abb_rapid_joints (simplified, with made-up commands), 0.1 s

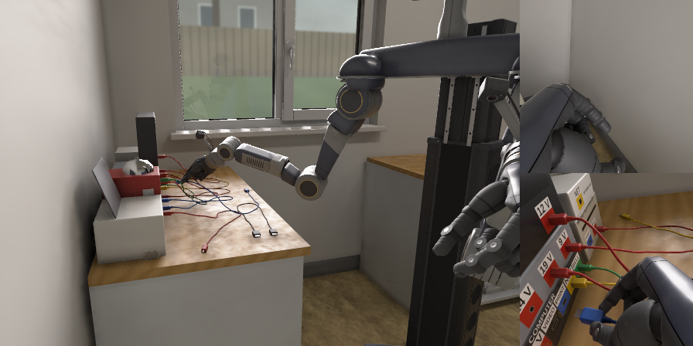R joints 76 32 -19 74 -7 -51 81, 358 -765 843, 65 -34 -68, -46 -89 0, 4, tips 16 33 124, 16 60 125, 6 45 62, -10 43 56, -22 42 51. L joints -1 27 20 121 4 -91 47, 526 265 995, 56 -47 -68, -65 -76 -1, 18, tips 15 -24 124, 15 -71 125, 6 -43 74, -10 -40 66, -21 -39 60. Torso joints 521. Base. Camera 915 418 1175, -59 -77 -23, -79 61 0
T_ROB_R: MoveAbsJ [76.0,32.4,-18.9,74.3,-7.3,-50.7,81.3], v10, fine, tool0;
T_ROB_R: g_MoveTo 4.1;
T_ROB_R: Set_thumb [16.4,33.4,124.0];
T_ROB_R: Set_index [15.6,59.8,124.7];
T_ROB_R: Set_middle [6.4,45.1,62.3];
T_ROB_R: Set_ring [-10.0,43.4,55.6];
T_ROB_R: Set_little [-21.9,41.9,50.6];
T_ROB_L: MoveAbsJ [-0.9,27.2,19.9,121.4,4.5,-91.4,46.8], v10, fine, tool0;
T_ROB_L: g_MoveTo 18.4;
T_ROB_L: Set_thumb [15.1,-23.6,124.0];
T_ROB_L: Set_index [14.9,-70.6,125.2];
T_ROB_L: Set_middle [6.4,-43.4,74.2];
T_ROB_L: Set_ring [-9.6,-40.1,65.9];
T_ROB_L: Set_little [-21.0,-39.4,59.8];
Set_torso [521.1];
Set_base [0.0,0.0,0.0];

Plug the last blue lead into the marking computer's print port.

T_ROB_R: MoveAbsJ [74.9,36.9,-19.7,62.3,-4.4,-42.5,80.0], v500, fine, tool0;
T_ROB_R: g_MoveTo 0.0;
T_ROB_R: Set_thumb [20.1,63.0,110.9];
T_ROB_R: Set_index [21.5,31.8,110.7];
T_ROB_R: Set_middle [6.4,45.2,62.3];
T_ROB_R: Set_ring [-10.1,43.6,55.4];
T_ROB_R: Set_little [-21.5,41.9,50.6];
T_ROB_L: g_MoveTo 18.6;
T_ROB_L: Set_thumb [15.0,-23.6,124.0];
T_ROB_L: Set_index [14.8,-70.9,124.9];
T_ROB_L: Set_middle [6.4,-43.5,74.5];
T_ROB_L: Set_ring [-9.7,-40.4,65.2];
T_ROB_L: Set_little [-20.8,-39.4,60.0];
